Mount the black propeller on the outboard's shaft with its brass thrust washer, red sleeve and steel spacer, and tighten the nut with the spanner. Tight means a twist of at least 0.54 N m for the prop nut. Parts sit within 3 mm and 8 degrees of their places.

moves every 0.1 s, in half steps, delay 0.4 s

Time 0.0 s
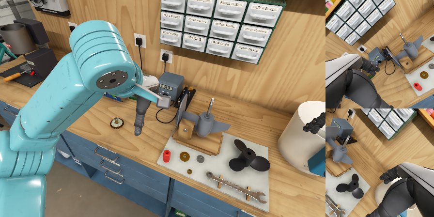C543 R585575300500600500529500596096t515488623i521606624m504606625e617577241 L492576324500600500471500404096t515512623i521394624m504394625e433577294

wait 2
R500502500 L500502500
Re503496495 Le496496499
hold
Re505492491 L500500500e489492496
R500504502e507492491 Le489490494
Re506488489 L500502502e487488494
Re508488487 Le487486494
Re506486485 Le485484492
Re506484487 Le486484490
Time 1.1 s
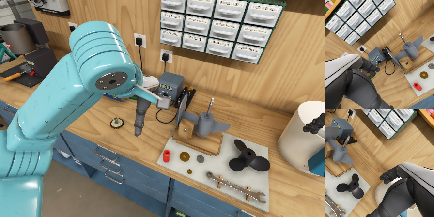C543 R585575300500600500529500596096t515488623i521606624m504606625e617576240 L492576324500600500471500404096t515512623i521394624m504394625e432576293

Re508482485 Le486480488
Re507482483 Le486480488
Re507482483 Le486480490
Re506484487 Le488482490
Re504486487 L500500500e491484491
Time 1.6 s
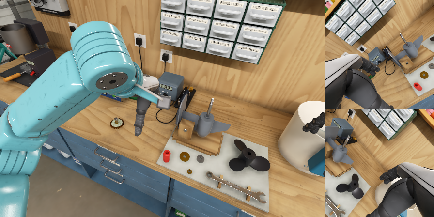C543 R585575300500600500529500596096t515488623i521606624m504606625e619570236 L492576325500600500471500404096t515512623i521394624m504394625e427571291

Re504482485 Le490482489
Re506478483 Le488478488
R500500498e504480485 Le488478488
Re504482487 L500500500e491480491
Re502486490 Le493484493
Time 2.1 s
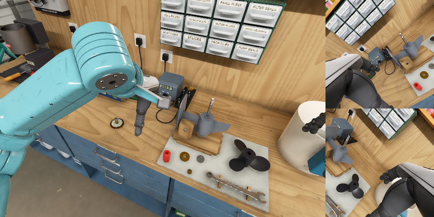C543 R585575301500600500529500596096t515488623i521606624m504606625e621567233 L492576325500600500471500404096t515512623i521394624m504394625e425567289

hold
R500496500e501488494 L500496500e495488495
Re501490494 Le495490497
R500494500 L500494500
R500500500
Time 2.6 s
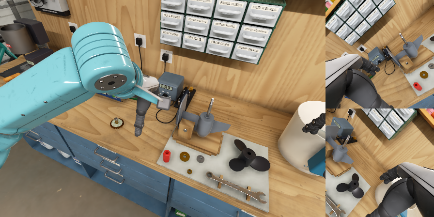C543 R585575300500600500529500596096t515488623i521606624m504606625e622562229 L492576324500600500471500404096t515512623i521394624m504394625e422562286

hold
hold
hold
L500500500
B500501500
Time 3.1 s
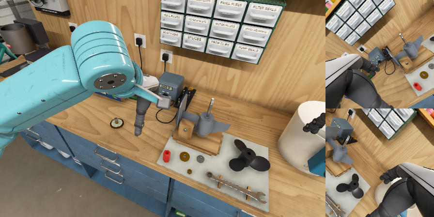C543 R586575300500600500529500596096t515488623i521606624m504606625e622560228 L492576324500600500471500404096t515512623i521394624m504394625e421560285

B503505500
B507512500
B512520500
B517527500
B520533500
B523539500
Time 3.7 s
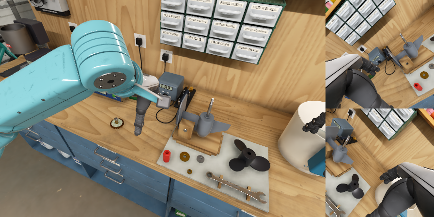C543 R585575301500600500529500596096t515488623i521606624m504606625e621560229 L492576325500600500471500404096t515512623i521394624m504394625e421560286

B527545500
B530549500
B532553500
B533555500
B534557500
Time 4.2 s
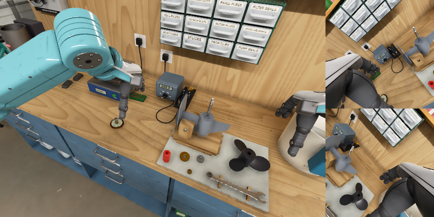C543 R571575317500600500529500596096t515488623i521606624m504606625e605560247 L478576341500600500471500404096t515512623i521394624m504394625e404560304

B535558500
B535558500
B534557500
B533555500
B531552500
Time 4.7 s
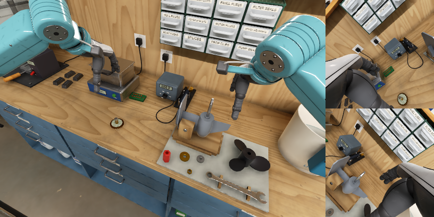C543 R546575343500600500529500596096t515488623i521606624m504606625e580560274 L453576367500600500471500404096t515512623i521394624m504394625e380560331

B529548500
B526543500
B523538500
B519532500
B515525500
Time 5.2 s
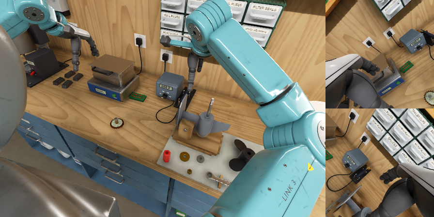C543 R522575370500600500529500596096t515488623i521606624m504606625e557560300 L429576394500600500471500404096t515512623i521394624m504394625e356560357

B511518500
B507511500
hold
hold
hold
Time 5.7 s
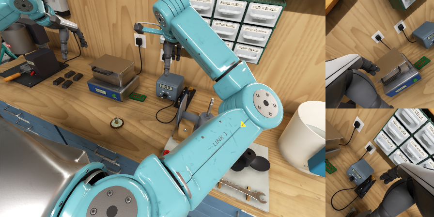C543 R508575386500600500529500596096t515488623i521606624m504606625e544560314 L415576410500600500471500404096t515512623i521394624m504394625e343560371

Rm500498500
Ri498500500m500481499
Ri496500500m500456485
Ri495500500m501445462
Rm502458456
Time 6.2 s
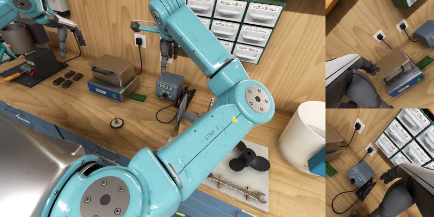C543 R507575387500600500529500596096t515488623i521606624m504606625e543560315 L414576411500600500471500404096t515512623i521394624m504394625e343560372

Ri498500500m502481468
Rm501495486
Rm501499494
Ri499499500m500500496
R507508481t500506501i499494501m500500497
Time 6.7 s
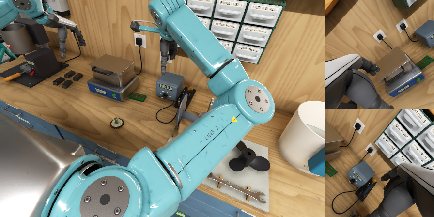C543 R507575387500600500529500596074t515488623i516605624m505548592e543560315 L414576411500600500471500404096t515512623i521394624m504394625e343560372

R517520453t500511501i500489501
R529530425499494504500t500512501i500486498
R537536409500484510500t500511499i500487493
R540542405498478512500t500511493i500487485
R538544403496476515500t500512486i500494491
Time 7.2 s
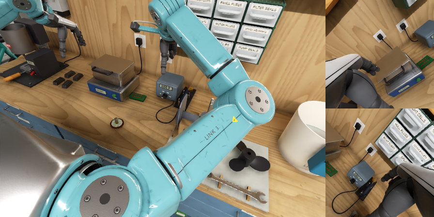C543 R507575386500600500529500596069t515489623i515603624m506543575e544561314 L413576411500600500471500404096t515512623i521394624m504394625e343560372

R533552410496476515500t500510485i500496493
R530566417498476514500t500507494i500496497m500500499
R525580427498476516500t500509502i502487493m500500497
R517590441498476516500t500501497i500499497m500500499
R513596452498476516500t500504496i500498500m500500499
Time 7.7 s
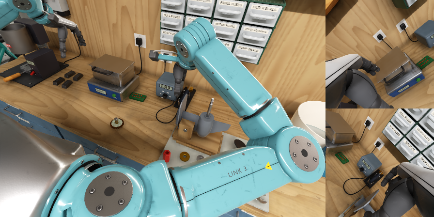C543 R516585363492600499515502599038t516509618i515581613m506543575e558568288 L414576411500600500471500404096t515512623i521394624m504394625e342560372

R510602458498476514500t500496495i499506501m500500502
R510604460498476514500
R508604460498476514500m500500501
R508602460498476514500
R508602460498476514500
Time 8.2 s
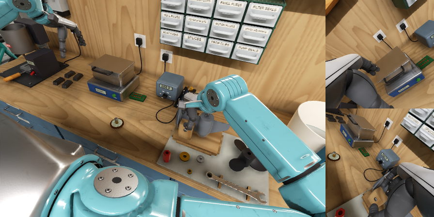C543 R521610343478597494490504599026t516519609i516575609m506543573e559566253 L414576411500600500471500404096t515512623i521394624m504394625e342560372

R514602474500476514500
R523600494500476514500
R534574525500480510500
R539538557499486506500e500554567
R529520560
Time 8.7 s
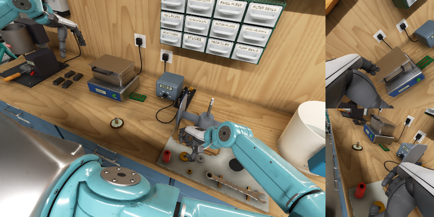C543 R523637333467593486468503595031t516515607i516578608m506543574e559569252 L414576411500600500471500404096t515512623i521394624m504394625e343560372

R515522542500498500500
R503522520
hold
R500502502
hold
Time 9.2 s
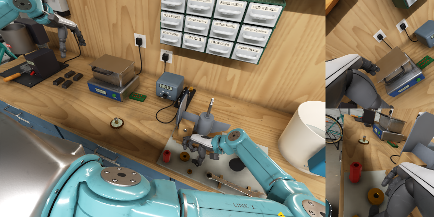C543 R531651341462590481456500590031t516515607i516578608m506543574e559580264 L414576411500600500471500404096t515512623i521394624m504394625e343560372

hold
R500500500
hold
R495502497
R491502495
R489504496
R489504496
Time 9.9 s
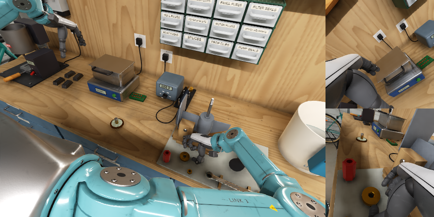C543 R531654344462591481456500590031t516515607i516578608m506543574e559583267 L414576411500600500471500404096t515512623i521394624m504394625e343560372

R490506498
R491506497
R493508497
R496508499
R498510500
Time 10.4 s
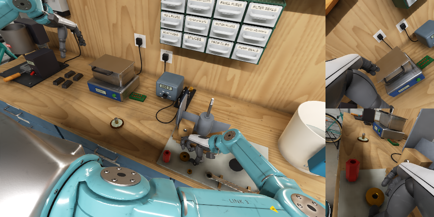C543 R528655343462591481456500590031t516515607i516578608m506543574e559583267 L414576411500600500471500404096t515512623i521394624m504394625e343560372

R500512500
R500512500
R500512500
R500512500
R500500500
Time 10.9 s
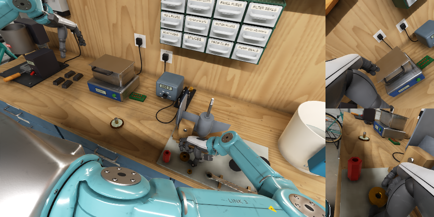C543 R527658342462591481456500590031t516515607i516578608m506543574e558584267 L414576411500600500471500404096t515512623i521394624m504394625e343560372

Ri500501500
hold
hold
hold
Rt500500501
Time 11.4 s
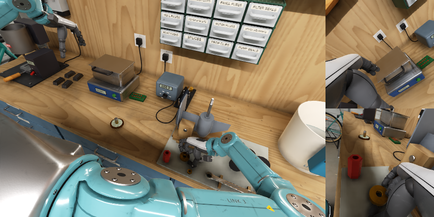C543 R527658342462591481456500590031t516515607i516578608m506543574e558584267 L414576411500600500471500404096t515512623i521394624m504394625e343560372

Rt500503499i500497499
Rt501505499i501495499
Rt500505499
Rt501505499i501495500
Rt500504500i500500501
Rt500501500
Rt500501500i500497499m500500499
R500502500t500505499i501492497m500500497
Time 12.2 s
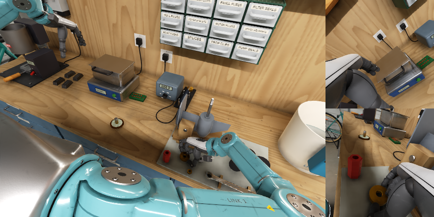C543 R527659342462591481456500590025t516519606i517575607m506543574e558584267 L414576411500600500471500404096t515512623i521394624m504394625e343560372

Rt501508498i502489496
R500502500m500500497
R500504500t501510497i502490497m500500497
Ri501490497m500500497
Rm500500497
R500502500m500500497
hold
R500502500m500500497
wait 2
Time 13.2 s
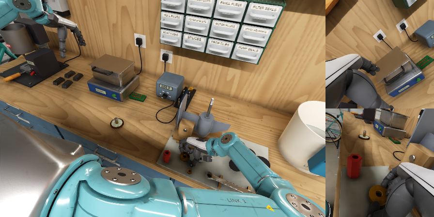C543 R527659342462591481456500590023t517521606i517573607m506544568e558585267 L413576411500600500471500404096t515512623i521394624m504394625e343560372

R502476498m500501498
R503448495
R507418493
R512402488
R518392483
R519392481
R519392479
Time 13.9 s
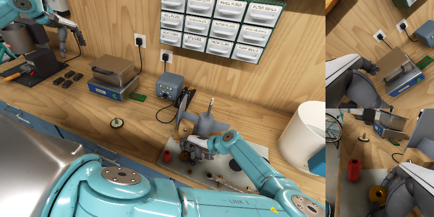C543 R528654342462591481456500590023t517521606i517572607m506544563e559582265 L414576411500600500471500404096t515512623i521394624m504394625e343560372

R519392479
R519394481
R522394485
R528398500
R534408523
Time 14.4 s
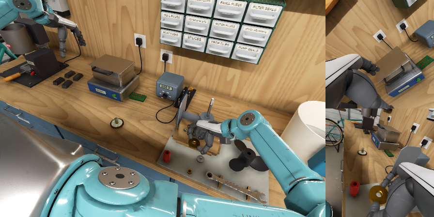C543 R533623337462591482456500590023t517521606i517572607m506545563e560568254 L414576411500600500471500404096t515512623i521394624m504394625e343560372

R541438556
R545470584e506528606
R546492600
R544502603502500498500
R539508595
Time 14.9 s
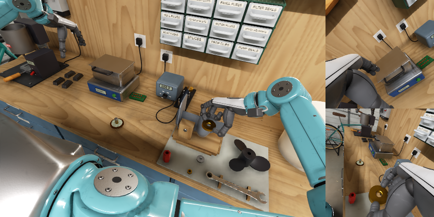C543 R539598336462591482456500590023t517521606i517572607m506545563e560566255 L414576411500600500471500404096t515512623i521394624m504394625e343560372

R533508584
R526508567500500498500
R519506548
R510504527
hold
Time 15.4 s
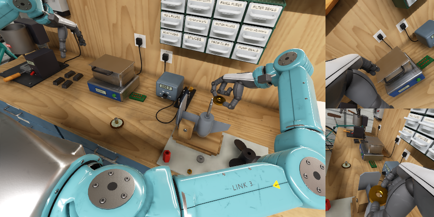C543 R551594361461590482456499590023t517521607i517572607m506545563e558571286 L414576411500600500471500404096t515512623i521394624m504394625e343560372

hold
hold
R489504496
R478508489
R471510484
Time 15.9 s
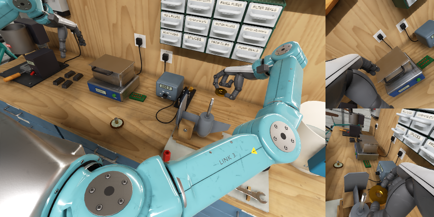C543 R555595371462591481456500590023t517521607i517572607m506545563e553569300 L414576411500600500471500404096t515512623i521394624m504394625e343560372

R474512486
R480520491
R487528496
R496540499
R500548498e502510490
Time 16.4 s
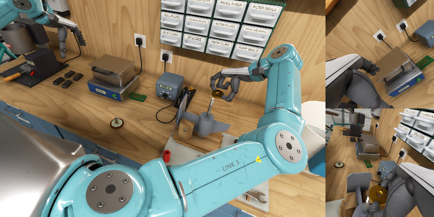C543 R551597369463591482456500590023t517521607i517572607m506545563e555573294 L414576411500600500471500404096t515512623i521394624m504394625e343560372

R500554500e501514492
R500556500
R500558500t500510497
R502556500
R500546500
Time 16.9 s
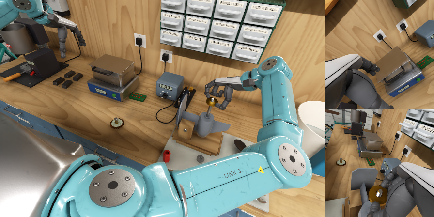C543 R548606368462591481456500590023t517521607i517572607m506545563e556576291 L414576411500600500471500404096t515512623i521394624m504394625e343560372

R500534500
R500518500
hold
hold
Rt500505499i501495499
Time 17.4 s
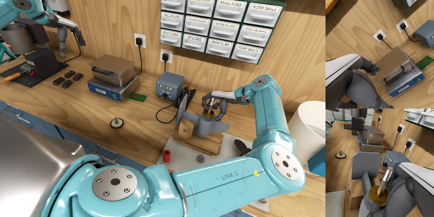C543 R548620368462591482456500590023t516521607i517572607m506545563e555581290 L414576411500600500471500404096t515512623i521394624m504394625e343560372

Rt501500500i500499500
Rt500499500i500501500
Rt500498500i500502500
Rt499497500i500502500
Rt498497500i500503499
Rt499497501i499503500
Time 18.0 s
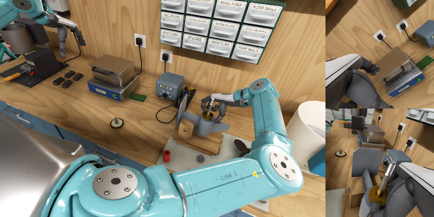C543 R548622368462591482456500590024t517520607i517573607m506545563e555582290 L414576411500600500471500404096t515512623i521394624m504394625e343560372

Rt500498500m500499503
Rm500500506
Rm500500506
R513492508m500500506
R538476521m500500505
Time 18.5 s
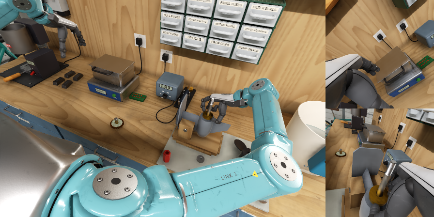C543 R548622368462591482456500590030t515516607i516577607m506545563e555582290 L414576411500600500471500404096t515512623i521394624m504394625e343560372

R549450527500502500500m500499504
R540424526500506500500m500500503
R514410512500510498500
R480412491500512498500
R451434469500514500500e533488422
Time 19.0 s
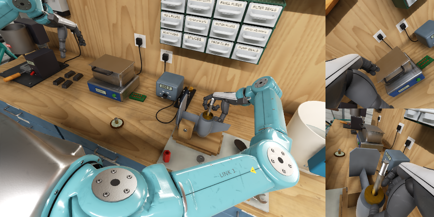C543 R552620370462591482456500590030t516516607i516578607m506544571e554581294 L414576411500600500471500404096t515512623i521394624m504394625e343560372

R430466452500512500500e533496400
R416490442500512502500
R410500439500512502500
R409502437500512502500
R409506437500512502500
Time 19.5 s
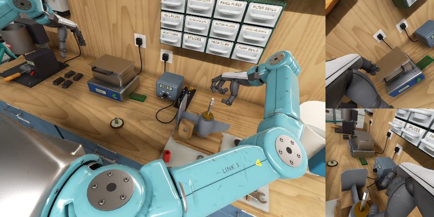C543 R552600370461591485465500594030t516516607i516578607m506544574e556573292 L414576411500600500471500404096t515512623i521394624m504394625e343560372

R414520438500512502500
R425544443500512502500
R444568450499512504500
R466588463499512504500
R484600474500512502500
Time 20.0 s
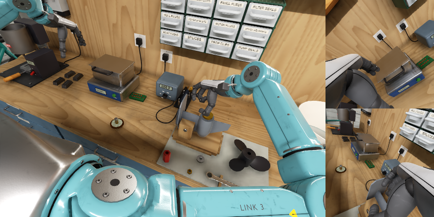C543 R527599353460591491477500597030t516516607i516578607m506544574e560569263 L414576411500600500471500404096t515512623i521394624m504394625e343560372

R495606481500512500500
R497602482500510500500
R496594484500508500500
R492580489
R491562493
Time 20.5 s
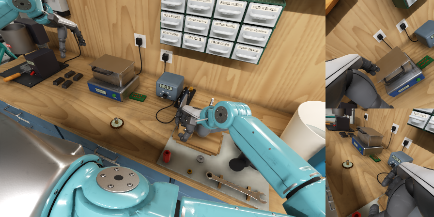C543 R516618343458591495487500599030t516516607i516578607m506544574e559567253 L414576411500600500471500404096t515512623i521394624m504394625e343560372

R491540495
R495518497
hold
hold
R482508501t500502500i500498500
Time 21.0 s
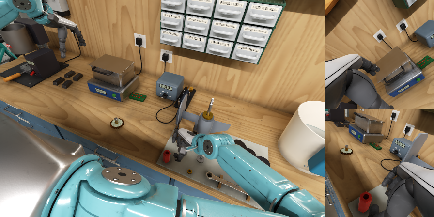C543 R514642340458591497493500600030t516516607i516578607m506544574e559572254 L414576411500600500471500404096t515512623i521394624m504394625e343560372

R465518499t501505499i501495500
R471526498
R488528500t500501500i500499500
R496518501t500503500i500497499m500500499
R500506500t500501500i500499500m500499500
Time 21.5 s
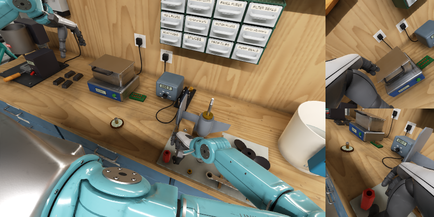C543 R511645339458591497493500600029t516517607i516577607m506544574e559574256 L414576411500600500471500404096t515512623i521394624m504394625e343560372

Rt500502499i501496499m500500499
Rt500499500i500500501m500500501
Rt500502500i500498500
Rt500504501i500496501
Rt501504500
